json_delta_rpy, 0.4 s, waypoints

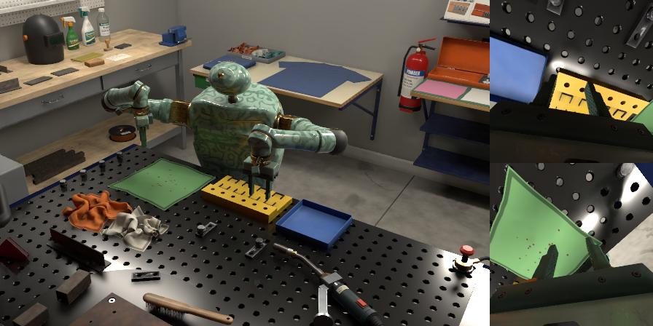R 316 -327 131, 0 0 -100, -82 -58 0, 50. L 541 241 128, -1 -1 -100, -13 -99 1, 50. Base. Camera 1964 664 1026, -84 -28 -47, -32 95 1

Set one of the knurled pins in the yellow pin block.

{"right": {"position": {"x": -28.9, "y": -76.0, "z": -14.5}, "rotation": {"roll": -0.4, "pitch": 0.0, "yaw": -25.8}}, "left": {"position": {"x": 63.0, "y": 18.8, "z": -14.7}, "rotation": {"roll": 0.1, "pitch": -0.5, "yaw": -3.6}}, "base": {"forward": 0.0, "left": 0.2, "turn_left": 0.0}}
